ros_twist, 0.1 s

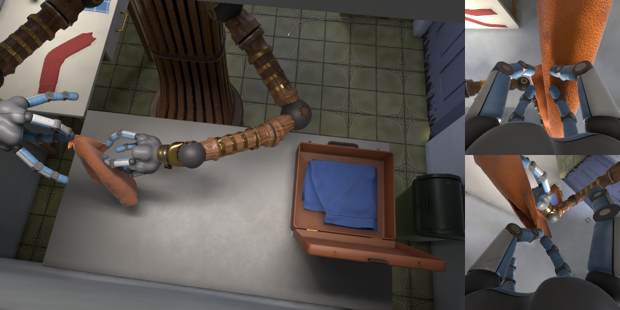R 671 -67 639, -14 70 -70, -13 69 71, 1, tips 0 -11 174, 116 0 177, -3 9 173, -115 0 177. L 626 -41 393, 2 -95 -30, 70 23 -68, 49, tips 0 34 179, 34 0 179, 0 -34 179, -34 0 179. Base. Camera 953 423 1477, -33 -7 -94, -15 99 -2

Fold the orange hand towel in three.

right_twist: {linear: {x: 0.000, y: 0.000, z: 0.000}, angular: {x: 0.00, y: 0.00, z: 0.00}}
right_gripper: {position: 0.000}
right_thumb: {thumb_x: 0.000, thumb_y: 0.000, thumb_z: 0.000}
right_index: {index_x: 0.000, index_y: 0.000, index_z: 0.000}
right_middle: {middle_x: 0.000, middle_y: 0.000, middle_z: 0.000}
right_ring: {ring_x: 0.000, ring_y: 0.000, ring_z: 0.000}
left_twist: {linear: {x: 0.000, y: 0.000, z: 0.000}, angular: {x: 0.00, y: 0.00, z: 0.00}}
left_gripper: {position: 0.049}
left_thumb: {thumb_x: 0.000, thumb_y: 0.000, thumb_z: 0.000}
left_index: {index_x: 0.000, index_y: 0.000, index_z: 0.000}
left_middle: {middle_x: 0.000, middle_y: 0.000, middle_z: 0.000}
left_ring: {ring_x: 0.000, ring_y: 0.000, ring_z: 0.000}
cmd_vel: {linear: {x: 0.000, y: 0.000}, angular: {z: 0.00}}
